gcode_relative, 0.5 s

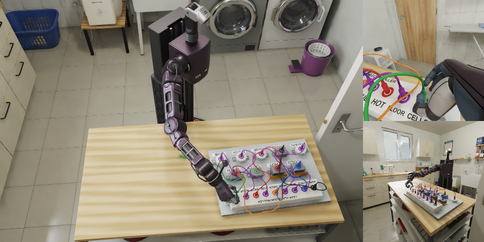R 699 -393 89, 43 56 -71, 80 -60 2, 8, tips 14 25 90, 15 54 92, 6 36 62, -9 34 55, -18 33 50. Base. Camera 984 -978 1427, -44 42 -79, 71 70 -3

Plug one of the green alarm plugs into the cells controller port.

G91 G1 X-0.6 Y-2.8 Z1.0 A0.0 B0.0 C0.0 S4.1
M100 (thumb) 0.1 -2.7 0.3
M100 (index) 0.7 -7.6 0.2
